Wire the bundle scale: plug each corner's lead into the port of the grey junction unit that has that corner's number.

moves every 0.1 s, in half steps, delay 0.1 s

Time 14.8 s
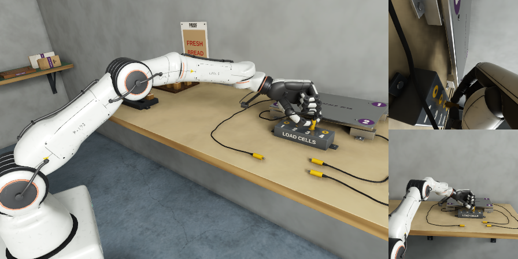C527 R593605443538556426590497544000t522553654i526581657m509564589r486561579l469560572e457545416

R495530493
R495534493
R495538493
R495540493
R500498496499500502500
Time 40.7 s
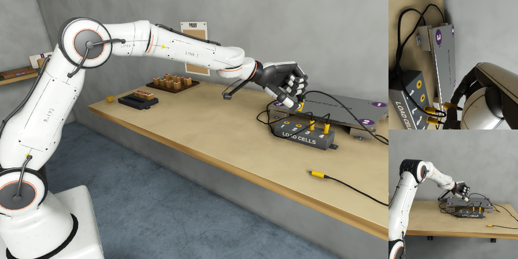C527 R586592451566561456559494581000t525550655i526578657m509564589r485560580l469559572e441518400

R503536502
R498514499i503487493r500501499
Rt500510496i502490496
Rt500507497i501493497
hold
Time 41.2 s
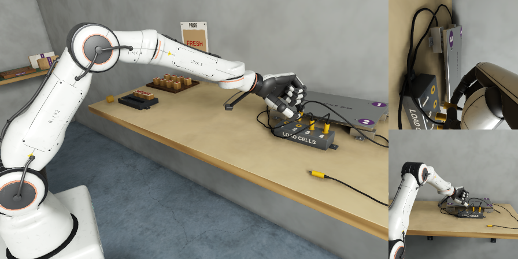C527 R587599452567560457558494581000t525550655i527578657m509564589r486561579l469559572e444521402

Rt500508497
hold
R500496496
hold
hold
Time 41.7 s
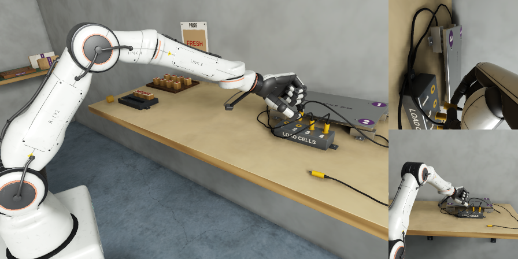C527 R587599452567560457558494581000t525549655i526578657m509564589r486561579l469559572e444521402

R499498497
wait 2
R498500496503502495500
R495504497506502490500
R493506496508502486500i502492496
R492506498506500485500t501511495i502490495
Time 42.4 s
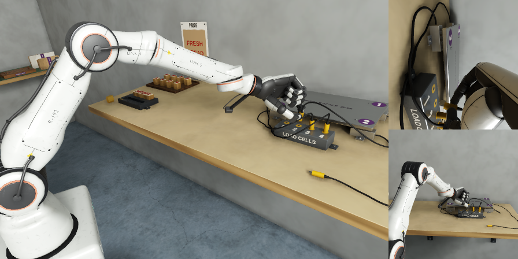C527 R587599452569558458558489580000t524549655i526578657m509564589r486561579l469559572e443520402

R492510498505500487500t501512494i502489494
R494512499506500490500t501513494i502488493
R498510499t502515493i503486492
R498508499t501513494i502488494
R499510497t501511495i502490495
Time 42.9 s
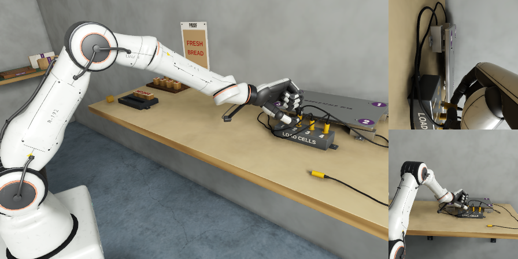C527 R586602452574554460557480580000t525550655i526578657m509564589r486561579l469559572e443520402

R499508497t500508497i501493497
R499504497
Rt501509496i501491496
Rt502511495i502489494
Rt502512494i502488493
R499502497t503518491i504483490m500500501r500500501
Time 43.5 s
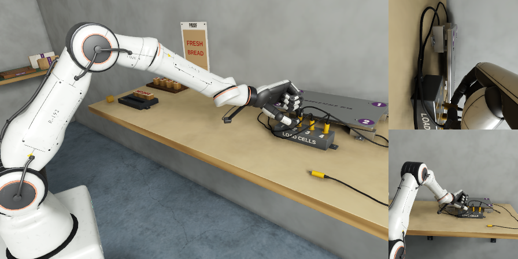C527 R586603452574554460557480580000t524550655i526578657m509564589r486561579l469559572e444521402

R499504497t504527485i505475483l501500501
R499506497t505531482i507471480
R497510498r500501500
R497512498m500500499r500501499l500500499
R498514499
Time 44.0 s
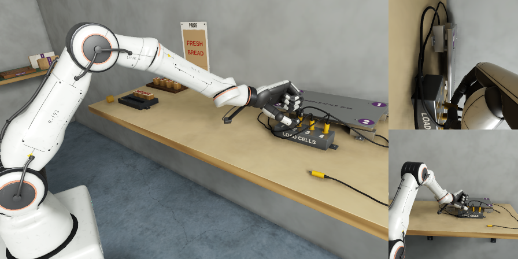C527 R586603452575553460557480580000t524551655i526578657m509564590r486561580l469559573e444521402

R499516497
R498518496
R498520496
R498522496
R498522496
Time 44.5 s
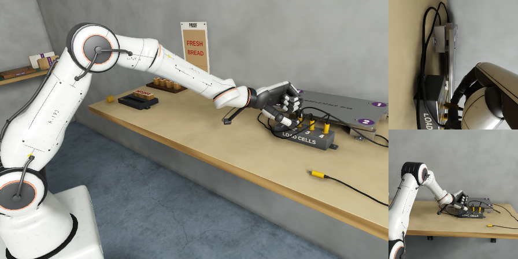C527 R586604452575553460557480580000t521551655i526579658m509564589r486561580l469559572e444521403

R497522494
R497524494
R497526494
R497530494
R498534492
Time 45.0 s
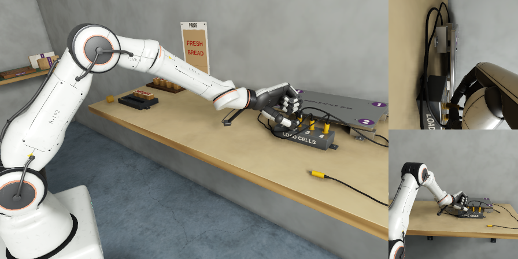C527 R586605452575553460557479580000t521552654i526579658m509564589r486561580l469559572e444522403

R498538492
R501500498500500500500
R502498497499500502500
R500500496
R500500496
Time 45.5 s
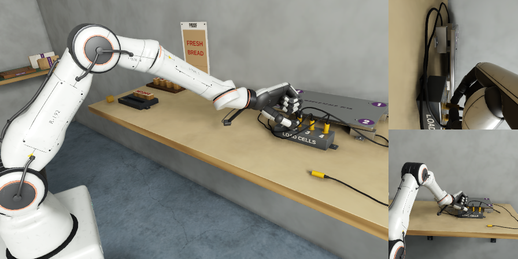C527 R586605452575553460557480580000t521552654i526579658m509564589r486561580l469559572e444522403

hold
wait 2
R500498496
R500494496
R502492497
hold
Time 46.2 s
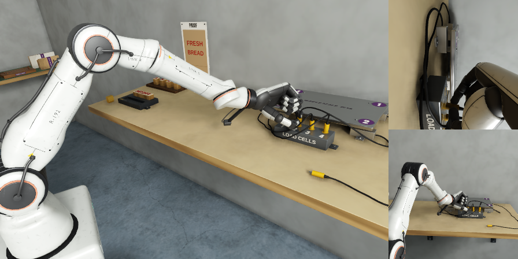C527 R586605452575553460557480580000t521552655i526579658m509564589r486561580l469559572e444521403

R502492497
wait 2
Rt507527484i506473481m500500501r499499501l500500501
R502494497t505513493i503489490m500499507r499500504l500500504
Rt503495499i499508497m500497511r500495508l501498507
Rt503488502i498515499m499500509r500498507
R499496497500500500500t502486503i497516501m499500505l501499504
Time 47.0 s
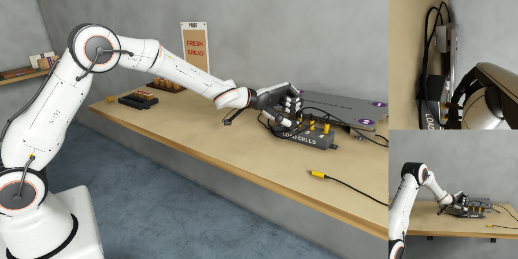C527 R587604452575553460557480580005t524547654i525586655m509562599r486557587l469557579e444521403

Rt501488501i499509501m500500503r500500503l500500502
Ri500501500m500500503r500500503l500500502
R496496500t500496498m500500505r500500503l500500502
R487488506t500498499r500500503l501500502
R474476513t500500499m500500502
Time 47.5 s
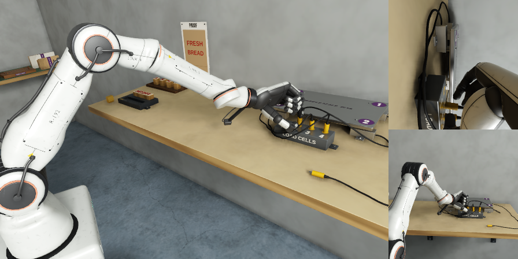C527 R586604452574553460557480580021t524536654i524594656m509562604r486558591l469557582e444521403

R452456528t500501500r500499502l501499501
R432438542t500503501
R431418548502504501500t500504501l500499501
R442408541504508505500
R464410511509516512500l501499501
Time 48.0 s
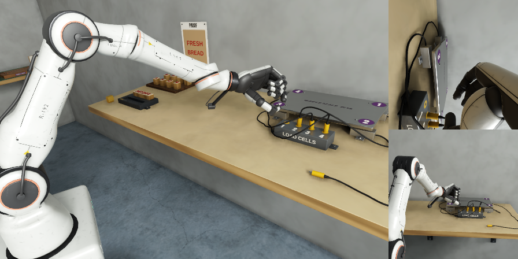C527 R572589461574554460558479579018t524539655i524594656m509562605r486557593l469556584e434514402

R484420479512522519500
R503440451514524524500
R512456431515524527500
R519470419517524530500
R521480415520522534500
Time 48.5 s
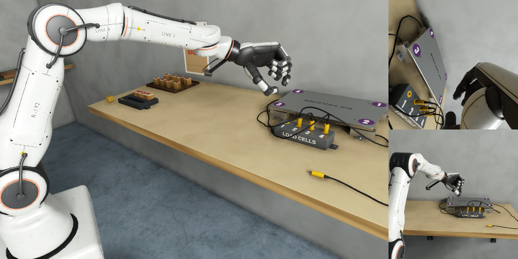C527 R569574451553571454576484563016t525540655i524594656m509562605r486557594l470555584e429510399

R521488411520520537500
R523494407523518541500
R525498404527514545500
R524508405532510546500
R524514405535504543500
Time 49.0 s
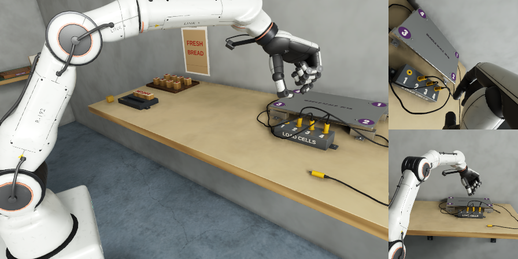C527 R574573428515593467587504548016t525540655i524594656m509562605r486557594l470555584e439514392

R523520407537502540500
R520528412539498536500
R518540420542496531500
R517548422542494526500
R513562429545492521500
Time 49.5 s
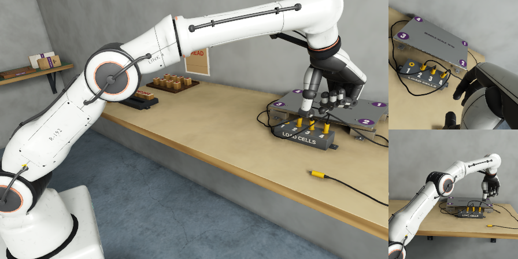C527 R578581407483598502583514554016t525540655i524594656m509562605r486557594l470555584e461530379

R508580438550490517500
R506596446552490514500
R502606460540490511500
R497610477525492509500
R493586496510494506500
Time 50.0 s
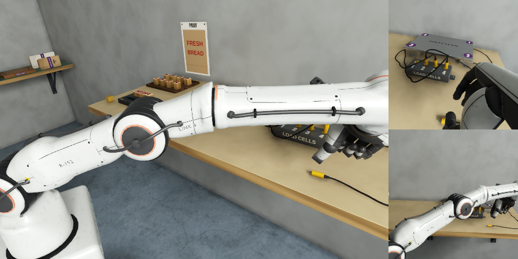C527 R579606395468587538576499565016t524540655i524594656m509562605r486557594l470555584e475558360

R495554501502498504500
R495520504
hold
hold
hold
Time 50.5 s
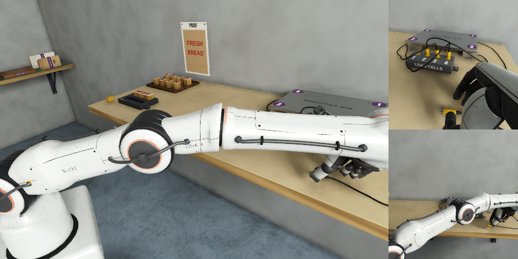C527 R579613395466586539575499566016t524540655i524594656m509562605r486557594l470555584e476561360

hold
hold
R496498502
R495500504
hold
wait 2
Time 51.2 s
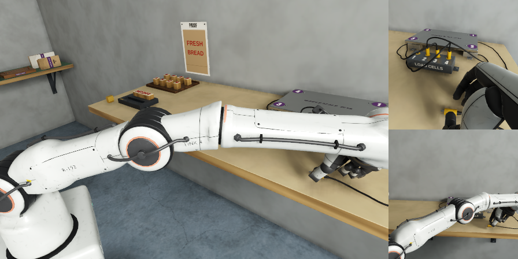C527 R579613396466586539575500566016t524540655i524594656m509562605r486557594l470555584e476559360

R497500501500498500500t500499500
R496504500t500504498i500495498m500500499r500500499l500500499
R497508498500498500500t500502500i500498500m500500501r500501500l500500501
R497508498t500506498i501494498m500500498r500501498l500500499
R497510498t500498501i500501501m500500501r500500501l500500501
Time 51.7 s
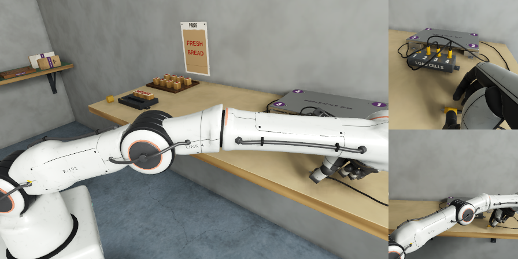C527 R578615395466586538574500567012t525543654i525591656m509561605r486558593l470555584e476561360

R496510500500498500500t500504499i501495499m500500498r500500498l501500498
R496508500t500498501i500502501m500500501r500500501l501500501
R497510501r500500501
R497508501i499503501l500500501
R497508501
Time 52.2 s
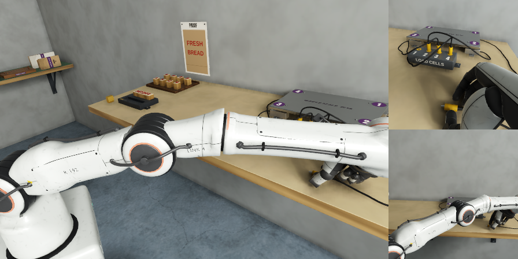C527 R578618395465586538573500568013t524542654i525591656m509561605r486557594l470555585e477563360

R497506501
R497504501
R497506501
R497498501
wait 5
Rt499506500i500496500
R497500501t500506500
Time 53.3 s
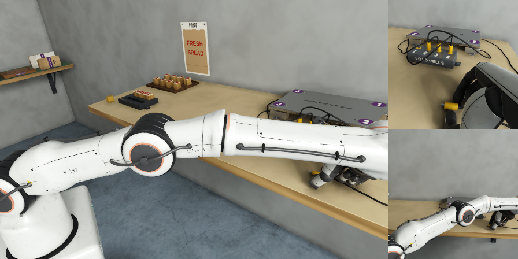C527 R578619395465586538573500568013t525542654i525591656m509561605r486557594l470555585e477562360

Ri501495500
Ri501495500
hold
Rt499502500i500495500
Ri500495500
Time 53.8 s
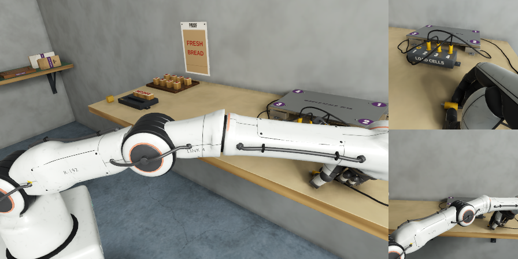C527 R578619395465586538574500568004t525548654i526584656m509561605r486557594l470555585e477562360

Rt499503500i500495500
Rt500499500i500499500
Rt500504498i501496497m500500499r500500498l500500499
Rt501509496i502491495m500500496r500500496l501500496
R497498501t501513495i502488494m500500495r500500496l501501496
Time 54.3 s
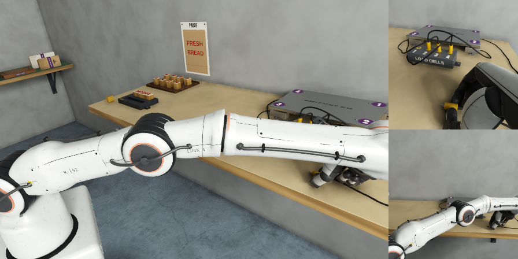C527 R578619395465586538573500568001t525549654i526581656m509561605r486557593l470555584e477563360

R497482501t501512495m500500495r500500496l501501496
R498462503498500499500i502490496m500500495r500500496l501501496
R496428511495502497500t501510496i502492497m500500496r500501496
R493408521487502495500t500508497i501493497m500500496r500501496l500501497
R490404534471502490500t500507497i500494497m500500496r500501496l500501497
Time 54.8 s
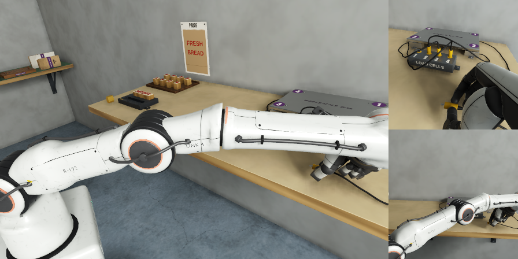C527 R578612396466586537574500567000t525550654i527579656m509562597r486557586l470557578e476559360

R490416542458504485500t501509496i501493496m500500496r500501496l500501497
R486422552451502481500t501510496i502492496m500501496r500501496l500501497
R485430558450502474500t501511495i502490495r499501497
R485440567453500469500t501513494i502489494m500502498r499502498l500501498
R483448573454498464500
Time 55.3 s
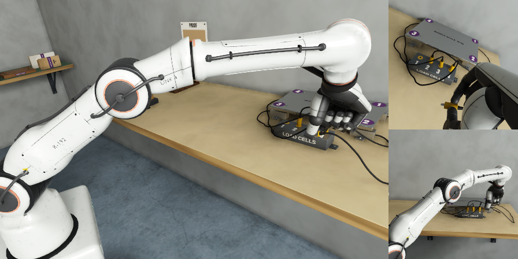C527 R576590407483598501577513562000t525550654i526579656m509563590r486559580l469559573e460530378

R481452590451496453500t501514493i502487494m500501499r500502499
R479458605450490446500
R479470610457484446500
R484486601465480448500
R488496594470478451500
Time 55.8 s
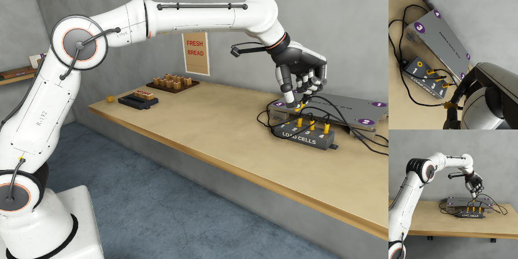C527 R574580428521591464578507562000t525550654i526579656m509564589r486561579l469559572e441515390

R492504587475476458500
R497514579480476466500
R505530572483476470500
R509546569485476473500
R513566558491482483500
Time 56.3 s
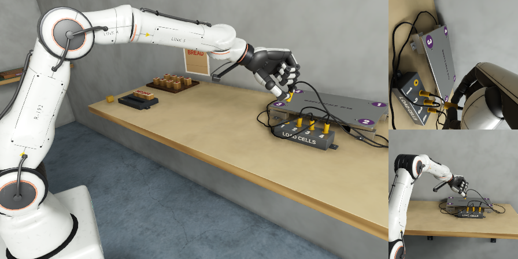C527 R576582452561565455563495578000t525550654i526579656m509564589r486561579l469559572e434513399

R516582541497492494500
R512576523
R508550507
R501522498
R500508496t502512495i502491496
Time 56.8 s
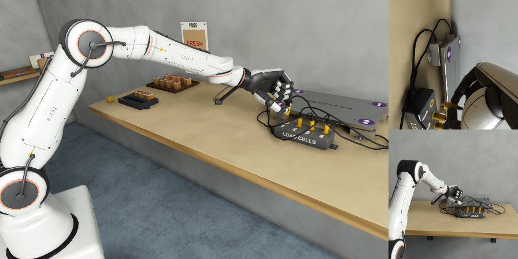C527 R579597460567560456558495581000t525550654i526579656m509564589r486561579l469559572e440519405

Rt501507497i501495498m500500499r499501499
hold
hold
hold
hold
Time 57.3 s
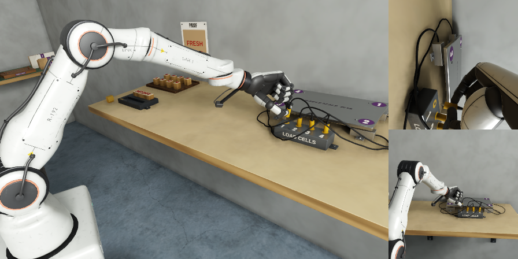C527 R579599460567560456558495581000t525550655i526580657m509564588r485561579l469559572e440519405

R500498496
hold
R500498496
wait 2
R496502495502500492500
R492506493506502485500
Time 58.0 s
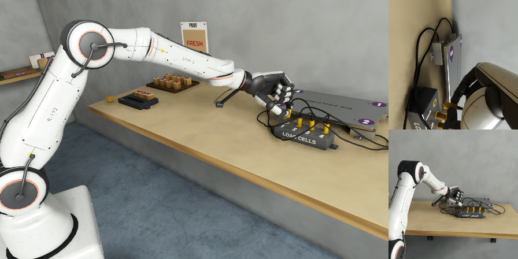C527 R580599459567560456558494581000t525550655i526580657m509564588r485561579l469559572e440519404

R490510497508502482500t501508496i501493497m500500501
R492510498506502485500t501509495i501492496
R494512499504500489500t501511495i502491495
R497510498t501512495i502489495
R498510499501500498500t501511495i502491495
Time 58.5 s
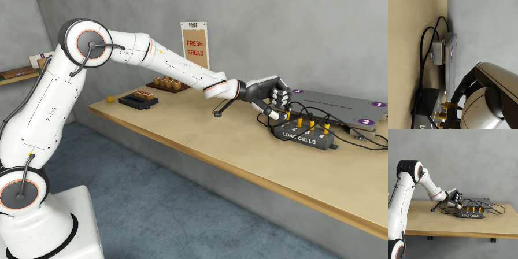C527 R578601459574553459557482580000t525551654i526580657m509564589r485561579l469559572e439519405

R499508497t500508496i501493497m500500499
R498506499t501507497i501495498
R498504499t500507498i501493497
Rt501508497i502491496
Rt501510496i502490495m500500501
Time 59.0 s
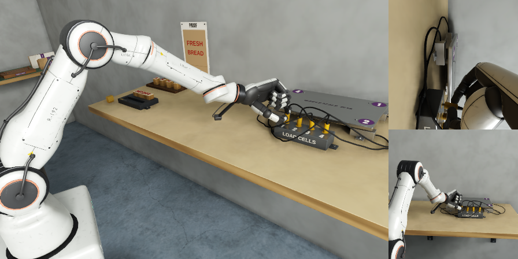C527 R578603459574553459558481580000t525551655i526580657m509564588r485561579l469559572e440519405

Rt501511495i502488494
R499502497t502517492i503484491m500500502r500500501l501500501
R499504497t503526486i505476485
R498506496t504530482i506472481
R498508496t505530482
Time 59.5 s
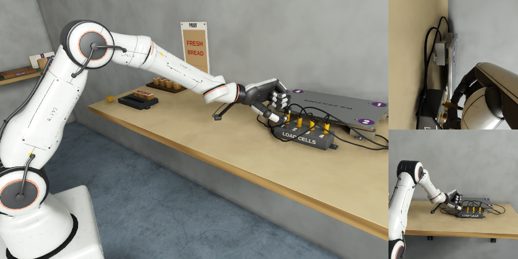C527 R578603459574553459558481580000t524551655i526579657m509564590r485561580l469559573e440519405

R499510497m500500499r500500499
R499514497
R498516496
R498518496
R498522496
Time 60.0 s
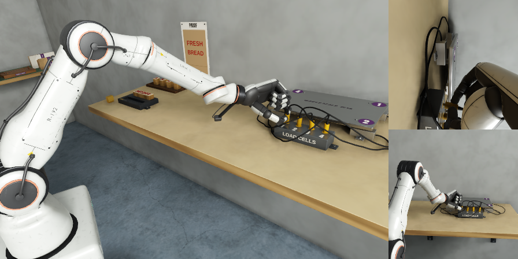C527 R578603459574553459557481580000t524551655i526579657m509564589r486561580l469559573e440520405

R498524496
R498526496
R499528495
R499528495
R499524493
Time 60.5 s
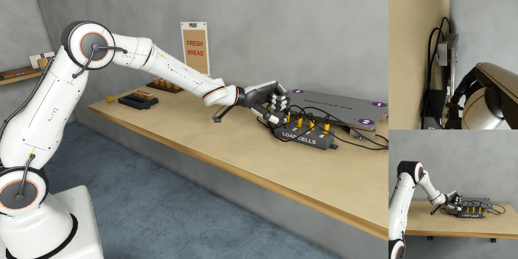C527 R578605459574553459557481580000t522552654i526580657m509564589r486561580l469559573e441520406

R498526492
R498530492
R498534492
R499536490
R499538490
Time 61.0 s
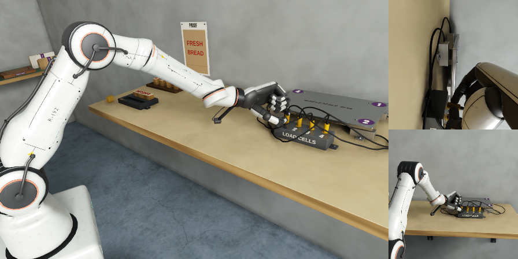C527 R578606459575553459557480580000t521553653i526580657m509564589r486561580l469559573e441521406

R503500499499500502500
hold
hold
Rt507529483i506470479
hold
R502502497
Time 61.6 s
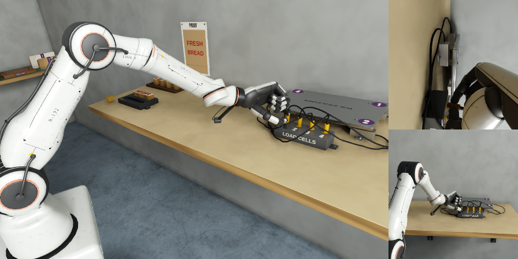C527 R578606459574553459557481580000t521552654i526580657m509564589r486561580l469559573e441521406

R504502498500500500500
R504500498
R504498498
R504498498500500500500
hold
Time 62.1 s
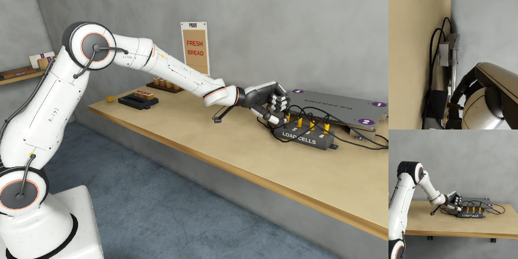C527 R578606459574553459557482580000t522552654i526580657m509564589r486561580l469559573e441521406

hold
R504498498
R504496498
hold
R504494498
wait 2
R504496498t506526487i505474484m500500501r500500501
Rt503508500i501493498m500499507r500498505l501498505
Rt499487509i496518508m500497511r500495508l502497510
R505498496t498475510i495528509m500499508r500498506l501498506
